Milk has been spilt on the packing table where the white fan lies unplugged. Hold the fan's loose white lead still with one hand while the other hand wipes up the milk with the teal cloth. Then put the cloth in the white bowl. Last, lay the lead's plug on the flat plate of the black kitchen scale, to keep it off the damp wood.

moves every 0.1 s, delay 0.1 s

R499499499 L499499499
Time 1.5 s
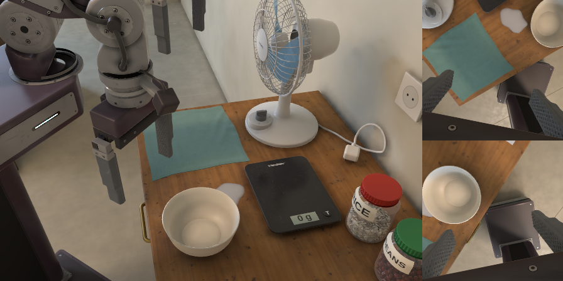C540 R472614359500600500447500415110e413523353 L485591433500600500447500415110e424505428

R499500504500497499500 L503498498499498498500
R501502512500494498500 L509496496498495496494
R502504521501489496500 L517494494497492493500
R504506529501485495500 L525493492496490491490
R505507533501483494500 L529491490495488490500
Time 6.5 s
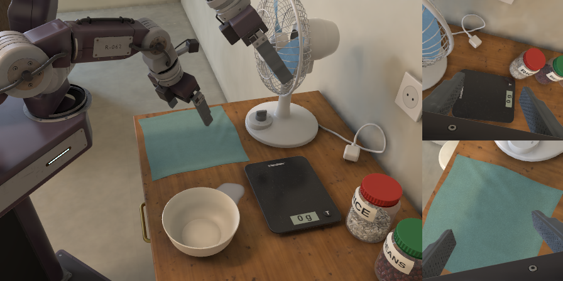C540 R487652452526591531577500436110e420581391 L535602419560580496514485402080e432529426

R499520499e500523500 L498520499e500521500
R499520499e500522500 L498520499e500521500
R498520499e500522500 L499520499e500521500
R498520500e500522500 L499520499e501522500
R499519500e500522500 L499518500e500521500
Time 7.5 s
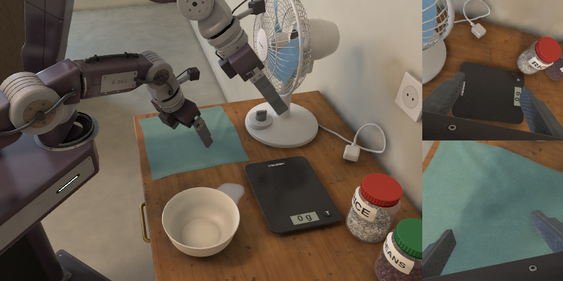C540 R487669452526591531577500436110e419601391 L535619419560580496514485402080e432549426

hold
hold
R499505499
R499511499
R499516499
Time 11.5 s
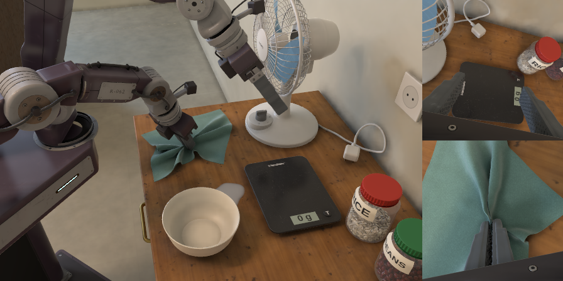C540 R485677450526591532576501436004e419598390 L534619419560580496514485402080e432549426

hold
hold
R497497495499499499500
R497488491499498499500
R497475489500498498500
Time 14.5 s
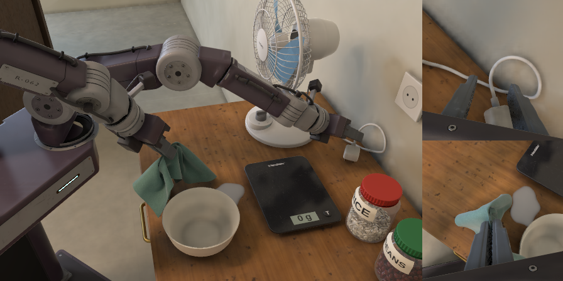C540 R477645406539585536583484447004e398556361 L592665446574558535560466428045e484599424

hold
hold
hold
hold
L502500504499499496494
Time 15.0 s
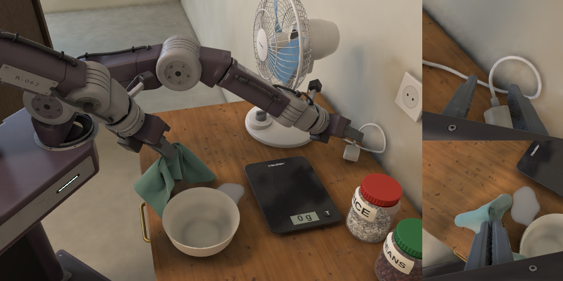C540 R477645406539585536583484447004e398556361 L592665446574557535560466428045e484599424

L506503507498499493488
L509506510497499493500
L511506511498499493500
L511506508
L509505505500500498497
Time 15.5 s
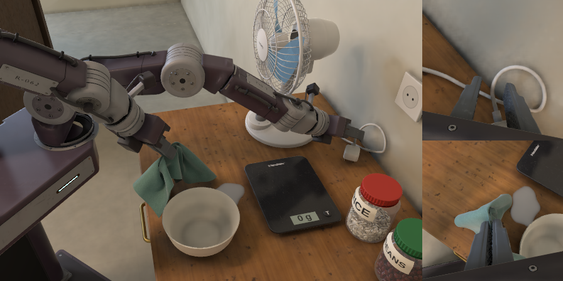C540 R477645406539585536583484447004e398556361 L596668450578551535558458430033e485605427

L506503503
L504502502
L502500501
hold
hold
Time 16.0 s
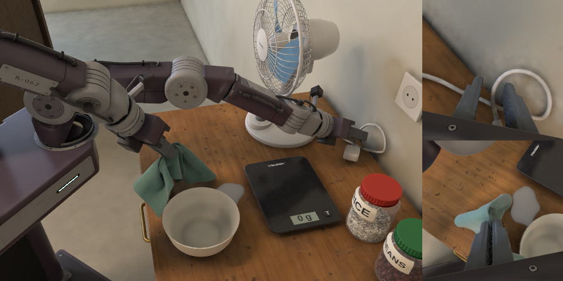C540 R477645406539585536583484447004e398556361 L600670452579550535558457430030e486613428

L498498499500500499485
hold
hold
hold
L499499500500500500485
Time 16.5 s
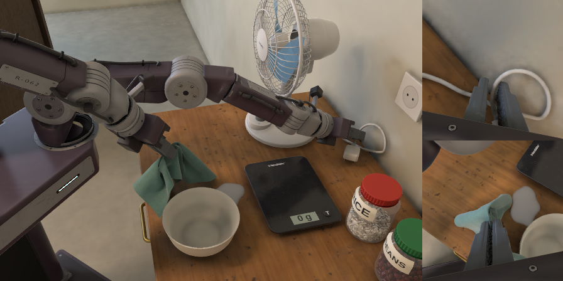C540 R477645406539585536583484447004e398556361 L600670452580550534557457430015e486612428

hold
hold
hold
hold
hold
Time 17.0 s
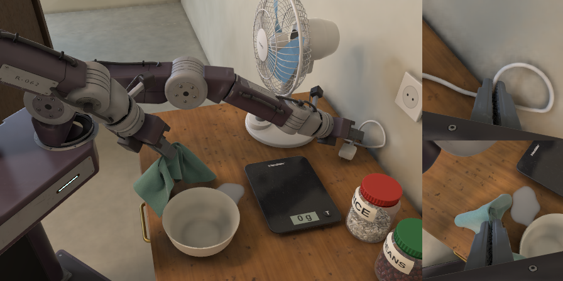C540 R477645406539585536583484447004e398556361 L600670452579550534557457430005e486613428

hold
hold
L498498500
hold
hold
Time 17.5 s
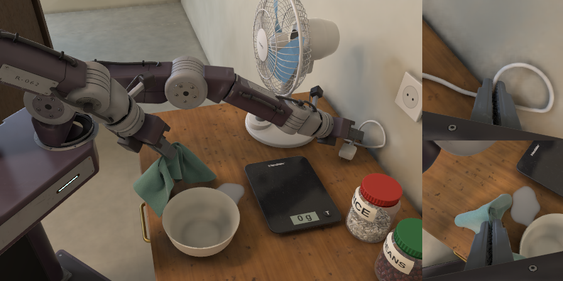C540 R477645406539585536583484447004e398556361 L600670452579550534557457430005e486613428

R509501499498499500500 L498498500
R521503499496498499500
R533506498494496499500
R540508498492495498500
R543511497491494498500
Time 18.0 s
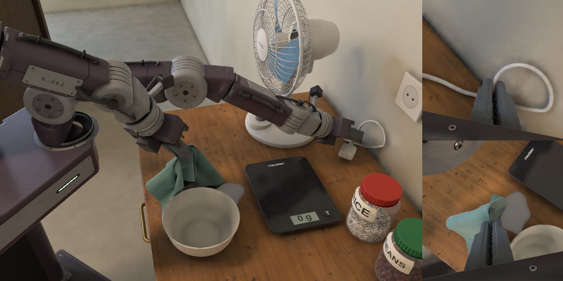C540 R488647405538587531586480452004e405561363 L600670452579550534557457430005e486612428

R541515498490494498500
R530522497491496499500
R518528498491499500500
R508532498492500501500 L498498500
R502534498492501502500
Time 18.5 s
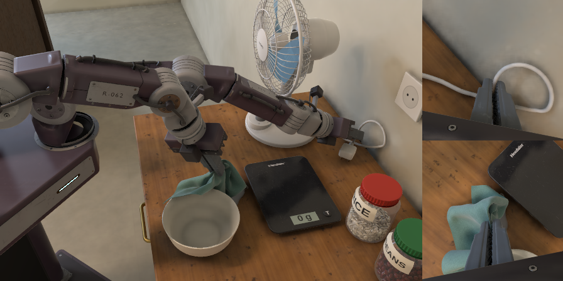C540 R504658404535592519589474462004e421579368 L600670452579550534557457430005e486612428

R499535498493501502500
R499534498493501502500
R499528498
R499520499498500500500
R498510502500497499500
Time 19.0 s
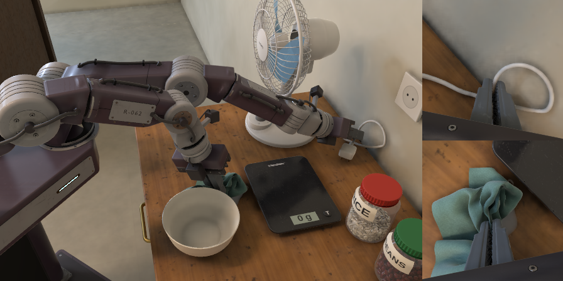C540 R505675403532594509589473464004e427592373 L600670452579550534557457430005e486612428

R498503505500495498500
R499502506501495498500
R501502507501496498500
R503502507502496497500
R504502507502496497500
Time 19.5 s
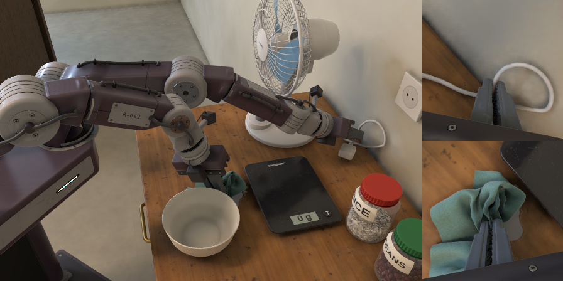C540 R505676405534593511591470470004e427592374 L600670452580550535557457430005e486612428

R505502506502497497500
R506502505502499498500
R506502504502500498500
R507502503502500498500
R507502501502501498500
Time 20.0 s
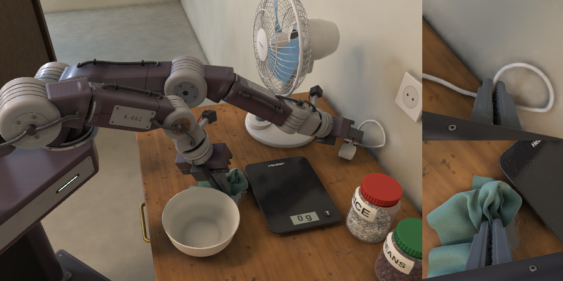C540 R508676408538591515590467472004e427593374 L600670452580550534557457430005e486613428

R508502499502503498500
R507502496501506499500
R505502493500507501500
R501502491499508502500
R498502489499508503500
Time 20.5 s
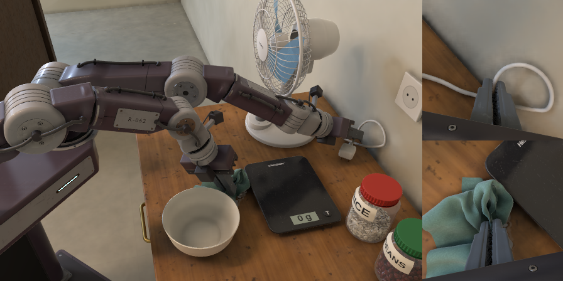C540 R512676406539591513588468465004e428596374 L600670452579550534557457430005e486613428

R495502489498507504500
R493502489498506504500 L498498500
R491502491498505504500
R490502491498503505500
R488502493498502504500
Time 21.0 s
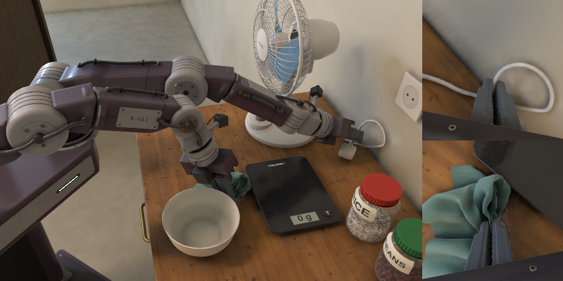C540 R510676402534594507585472456004e429597374 L600670452579550534557457430005e486612428

R487502495498500504500
R486502498498497503500
R486502500499495502500
R486502502499494502500
R487502504499494502500
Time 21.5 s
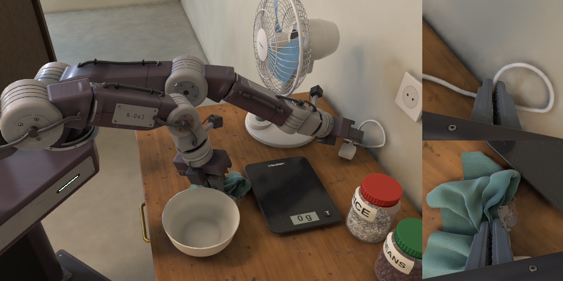C540 R504676401530595506588475460004e427594373 L600670452579550534557457430005e486612428

R491501507500492500500
R494501510501490498500
R498501512502490496500
R502501512502491496500
R505501511503493496500 L499499499
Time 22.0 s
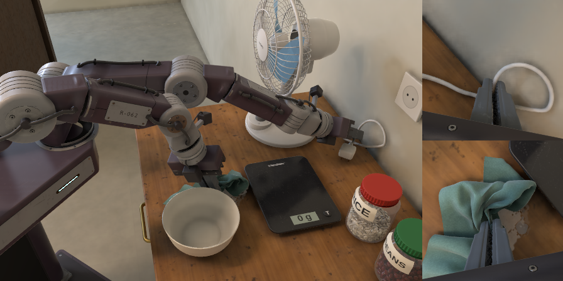C540 R502676405532594511592471473004e426590374 L600670452580550535557457430005e486612428

R507501511503494495500
R508501509503495495500
R509501509504496496500
R510501508504498496500
R511501506504499496500
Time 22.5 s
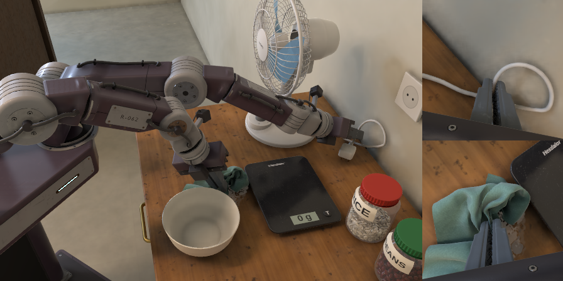C540 R507676410538591519592466480004e426591374 L600670452580550534557457430005e486613428

R512501504503500497500
R512501502503502497500
R512501499503504498500
R511501497502506499500
R510501493501509500500 L498499500
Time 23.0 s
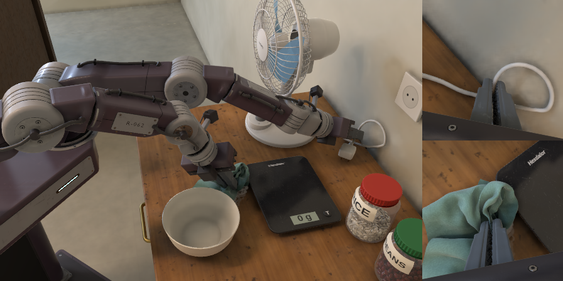C540 R513676411542588522590463475004e428595373 L600670452580550534557457430005e486613428

R507501490500511501500
R503502487499511502500
R499502486498511504500 L499498500
R496502485498511505500
R494502485497510505500
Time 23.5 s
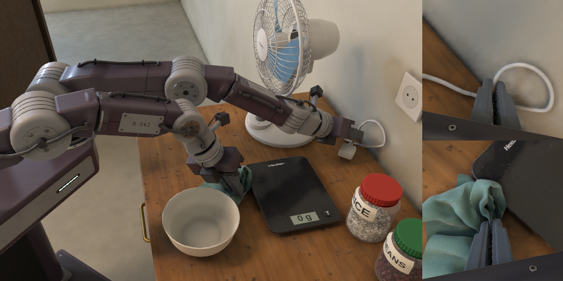C540 R515676406541590513585467459004e429600373 L600670452579550534557457430005e486612428

R491502486497509506500
R489501487497508506500
R488501489498506506500
R486501491498504506500
R485501495498500504500
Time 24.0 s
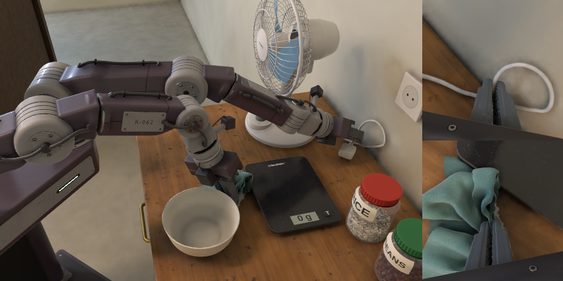C540 R512676400534594504582473449004e430602373 L600670452579550534557457430005e486612428

R485501499498496503500
R485501502499493502500
R485501504499492502500
R484501505499491501500
R484501505499492501500
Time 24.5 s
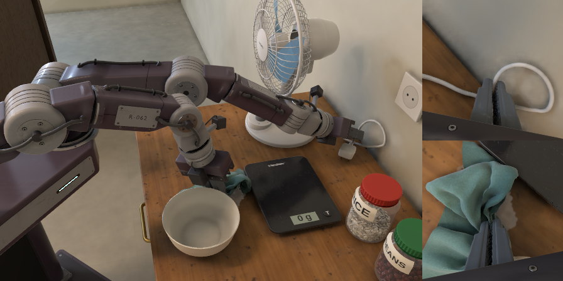C540 R505677400530595505587475457004e428596373 L600670452579550534557457430005e486612428

R483501503499493502500
R484501503499493503500
R485501504499492502500
R487501505499492501500
R493501508501492499500
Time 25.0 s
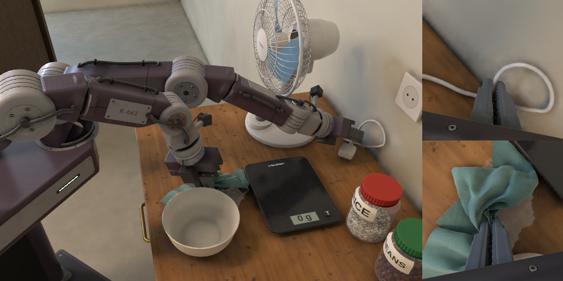C540 R499677403527596507592476470004e425590374 L600670452579550534557457430005e486612428

R500500511502491497500
R505500512503491495500
R507500513503491494500
R508500512504493495500
R508500510504495496500
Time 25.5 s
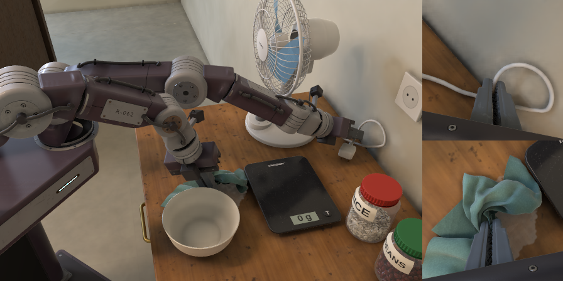C540 R501676408533593515594470483004e424588374 L600670452580550534557457430005e486612428

R505501506503497497500
hold
hold
R504501504502498498500
R509500508503496496500
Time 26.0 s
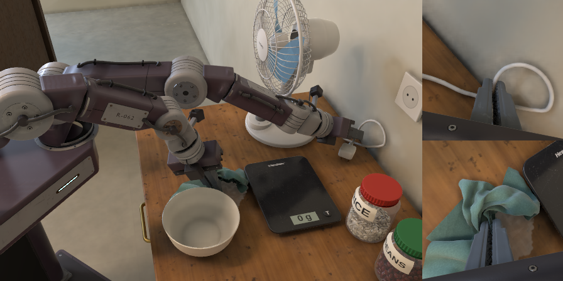C540 R503676410535592519593467486004e425589374 L600670452580550534557457430005e486613428

R511500508504497496500
R512500506504499496500
R512500505504500496500
R512500504504500496500
R513501502503502497500
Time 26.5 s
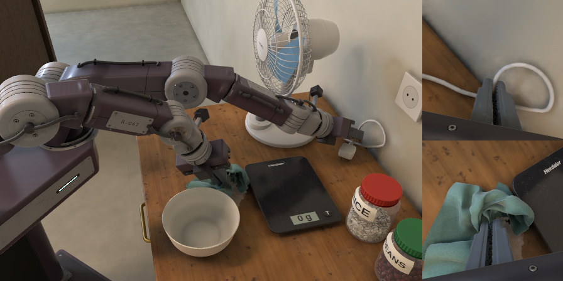C540 R509676414541588526591462487004e427592373 L600670452580550534557457430005e486613428

R513501499503505498500
R512501495502508500500
R510501491501510501500
R507501488499512502500
R504501486498513503500
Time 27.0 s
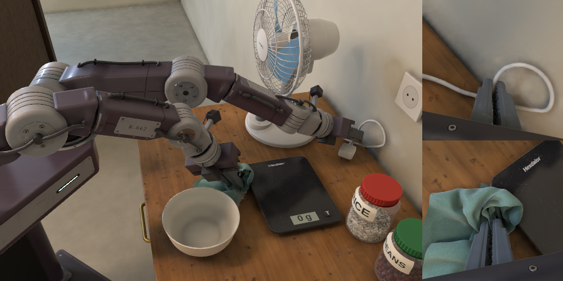C540 R515676412544587523589462474004e429597373 L600670452579550534557457430005e486613428

R502501485498514504500
R500501484498514504500
R497501484498513505500
R495501485498511505500
R492502485498509506500
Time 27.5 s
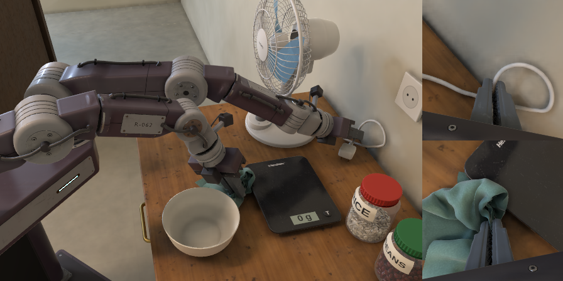C540 R516676405541591511583468455004e430602374 L600670452579550534557457430005e486612428

R490501486497508506500
R488501488497507506500
R486501490498505506500
R485501494498501505500
R484501497498497504500
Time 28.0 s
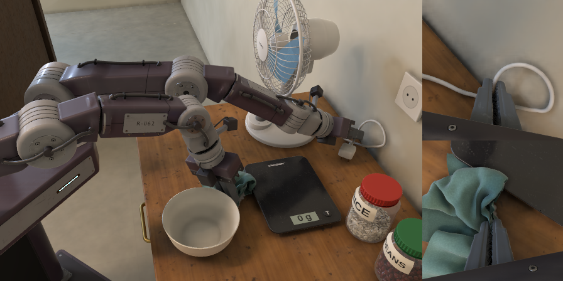C540 R512677399533594503581474447004e431604373 L600670452579550534557457430005e486612428

R484501501499494502500
R484501504499492501500
R484501505499491501500
R485500505499491502500
R485499504499492502500
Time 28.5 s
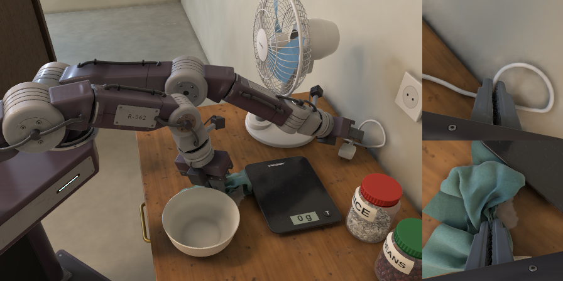C540 R505677400530595505587475458004e428595373 L600670452580550534557457430005e486612428

R486494502499493501500
R490478498499498500500
R495461493500503499500
R498453490500506499500
R499453489499507499500
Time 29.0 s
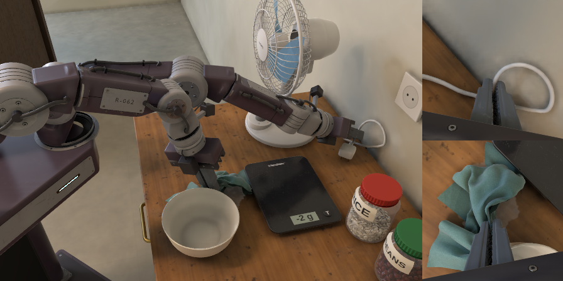C540 R501669400529595505589475463004e424586372 L600670452579550534557457430005e486612428

R499453489499507499500
R498454489499507499500
R495457488499508498500
R492463487499510497500
R491473489498513496500
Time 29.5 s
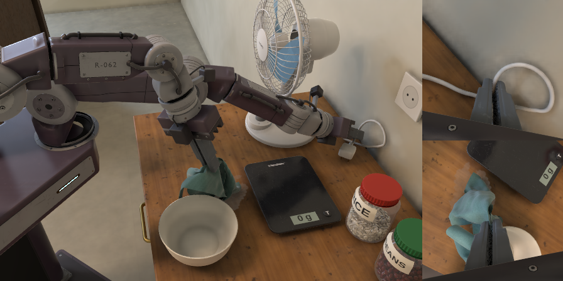C540 R500643394533594500582471450004e419577370 L600670452579550534557457430005e486612428

R492481491498517496500
R492486491498519495500
R492487491497519495500
R491487490497518495500
R490487491498518495500
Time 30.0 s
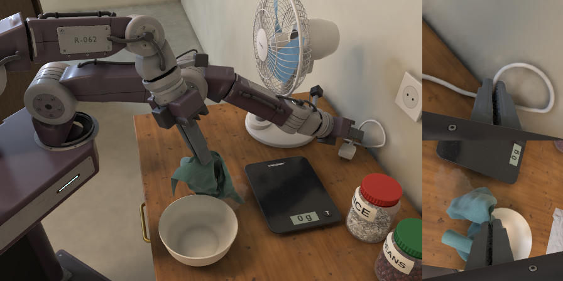C540 R496634389538591485560463429004e413571371 L600670452579550534557457430005e486612428

R489488490498519495500
R488489490498519495500
R488489490498519495500
R487489490498519495500
R487489489497519495500
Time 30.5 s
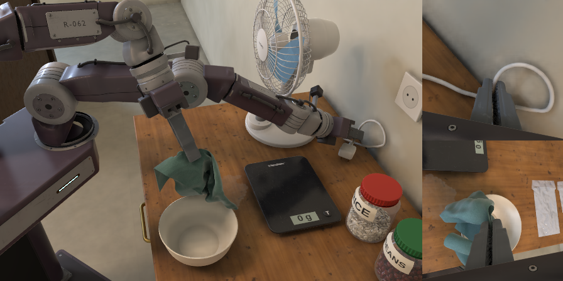C540 R492628385539587470532457416004e410569373 L600670452579550534557457430005e486612428

R488489490497518495500
R489491491498517496500
R489491492498515496500
R491493493498511497500
R493495495499508498500
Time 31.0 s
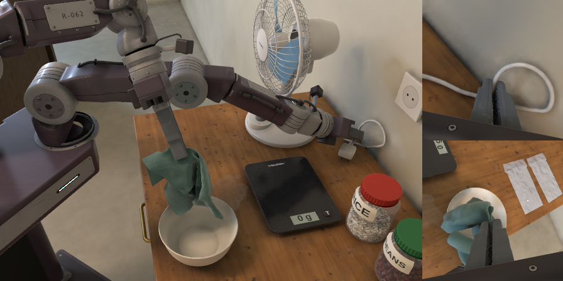C540 R486623380534582454499452413004e409570376 L600670452579550534557457430005e486612428

R495497497499505499500
hold
hold
hold
hold
